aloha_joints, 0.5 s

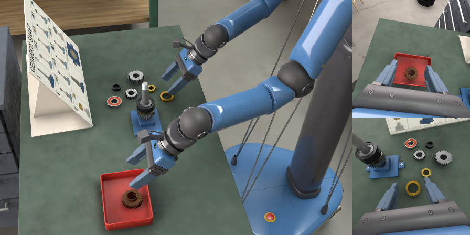R joints -32 -8 94 -23 -50 -144, 488 -44 63, 67 6 -74, 9 -100 0, 63. L joints 21 17 81 18 -60 153, 663 371 157, 67 -4 -74, -6 -100 0, 68. Torso joints 845. Base. Camera 740 1128 1155, -16 -67 -72, -98 21 3
[0.361, 0.304, 1.412, 0.319, -1.050, 2.662, 0.72, -0.550, -0.134, 1.645, -0.403, -0.871, -2.520, 0.67, 0.845, 0.000, 0.000, 0.000]

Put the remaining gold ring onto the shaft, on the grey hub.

[0.361, 0.301, 1.417, 0.318, -1.051, 2.663, 0.72, -0.536, -0.083, 1.466, -0.444, -0.748, -2.464, 0.67, 0.845, 0.000, 0.000, 0.000]
